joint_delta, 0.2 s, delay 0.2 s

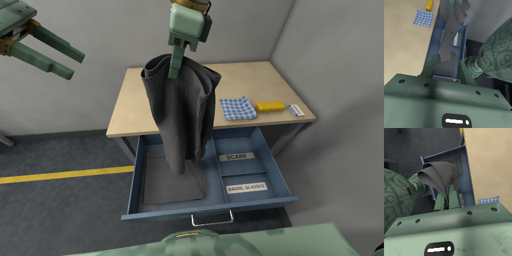R joints 131 19 -104 93 154 -86 5, 437 3 1212, 0 28 -96, 100 -3 -1, 7. L joints 85 57 -44 105 157 -111 2, 429 198 1244, 1 -69 -72, -100 0 -2, 50. Torso joints 358. Base. Head -6 52. Camera 134 -7 1388, 62 -6 -79, -10 -100 0

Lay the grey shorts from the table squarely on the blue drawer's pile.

R515461485472518452570501 L507471495510475524520500 B500500500
